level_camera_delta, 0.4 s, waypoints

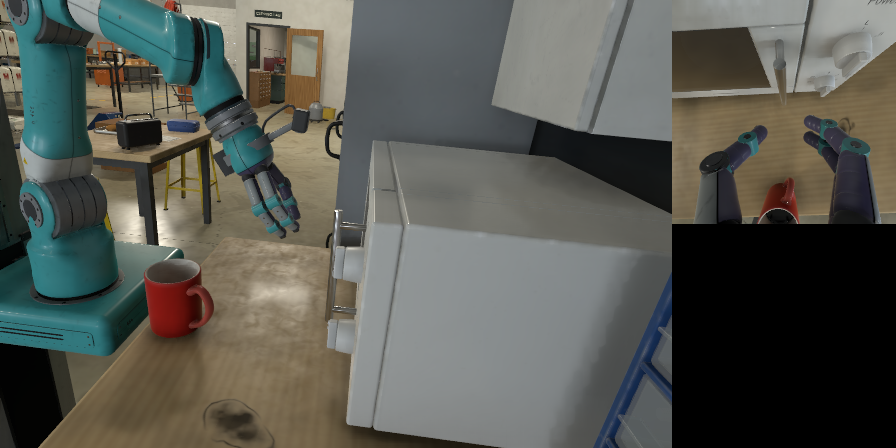R -45 190 489, 54 84 -5, -9 0 -100, 36, tips 0 -24 121, 10 27 123, -10 27 123. Camera 398, 3 37 93, 100 -8 0

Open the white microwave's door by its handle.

R517514499500500497502t500498501i500499501m500499501
